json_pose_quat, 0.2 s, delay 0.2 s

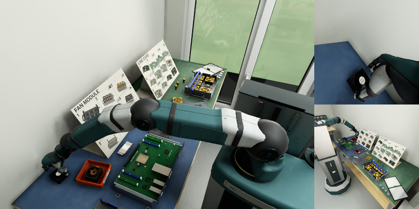R 349 -699 30, -1 -2 -100, 38 -92 1, 51, tips 15 2 125, 15 92 126, 6 44 74. Base. Camera 558 -36 832, -66 -43 -62, -55 84 0
{"arm": {"position": [0.349, -0.699, 0.030], "rotation": [0.007, 0.981, 0.196, -0.006], "gripper": 0.051, "thumb": [0.015, 0.002, 0.125], "index": [0.015, 0.092, 0.126], "middle": [0.006, 0.044, 0.074]}, "base": [0.000, 0.000, 0.000]}

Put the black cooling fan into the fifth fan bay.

{"arm": {"position": [0.349, -0.699, 0.018], "rotation": [-0.001, 0.985, 0.174, 0.005]}}
